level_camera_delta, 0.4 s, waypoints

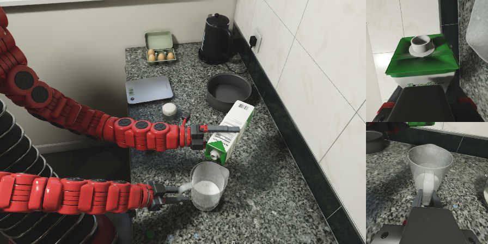R 7 806 385, 77 57 30, 36 0 -93, 22. L 167 662 512, 100 0 -1, 0 100 0, 67. Camera 891, 1 75 66, 100 -1 0

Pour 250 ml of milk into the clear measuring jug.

R500500500500500500497 L498495496515500492490
